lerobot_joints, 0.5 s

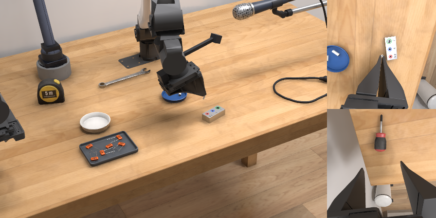R joints 1 30 69 86 91 2, 400 -297 113, -8 -3 -100, 1 100 -3, 75. L joints 21 23 93 65 107 -76, 424 257 69, 9 28 -95, 99 -13 6, 3. Camera 1432 -433 819, -73 41 -55, 51 86 -3
{"right_j1.pos": 1.0, "right_j2.pos": 30.4, "right_j3.pos": 68.8, "right_j4.pos": 85.7, "right_j5.pos": 91.4, "right_j6.pos": 1.5, "right_grip.pos": 100, "left_j1.pos": 21.2, "left_j2.pos": 23.2, "left_j3.pos": 93.3, "left_j4.pos": 64.5, "left_j5.pos": 107.3, "left_j6.pos": -75.6, "left_grip.pos": 4}

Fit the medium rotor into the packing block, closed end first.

{"right_j1.pos": 1.0, "right_j2.pos": 30.4, "right_j3.pos": 68.8, "right_j4.pos": 85.7, "right_j5.pos": 91.4, "right_j6.pos": 1.5, "right_grip.pos": 100, "left_j1.pos": 25.3, "left_j2.pos": 34.1, "left_j3.pos": 86.3, "left_j4.pos": 68.2, "left_j5.pos": 124.3, "left_j6.pos": -72.5, "left_grip.pos": 0}
